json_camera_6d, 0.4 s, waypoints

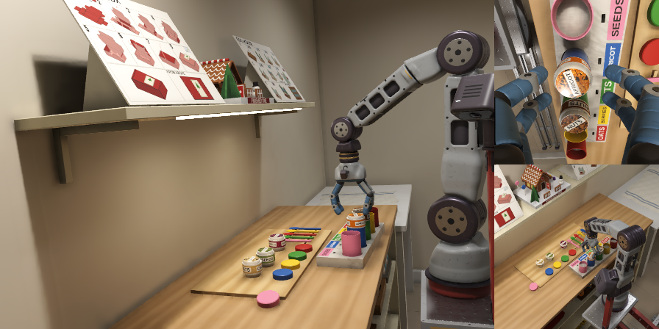R 330 139 1388, 10 99 10, -90 5 43, 65, tips 19 -40 146, 18 41 147, -18 41 146, -18 -41 147. Base. Camera 467, -9 -99 -11
{"arm": {"position": [0.330, 0.139, 1.388], "rotation": [-0.418, 0.138, -0.898, -0.903, 0.048, 0.428], "gripper": 0.065, "thumb": [0.019, -0.040, 0.146], "index": [0.018, 0.041, 0.147], "middle": [-0.018, 0.041, 0.146], "ring": [-0.018, -0.041, 0.147]}, "base": [0.000, 0.000, 0.000]}

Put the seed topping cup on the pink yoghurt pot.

{"arm": {"position": [0.270, 0.136, 1.377], "rotation": [-0.419, 0.136, -0.898, -0.904, 0.037, 0.427], "gripper": 0.066, "thumb": [0.019, -0.041, 0.147], "index": [0.018, 0.041, 0.147], "middle": [-0.018, 0.041, 0.146], "ring": [-0.018, -0.041, 0.147]}, "base": [0.000, 0.000, 0.000]}
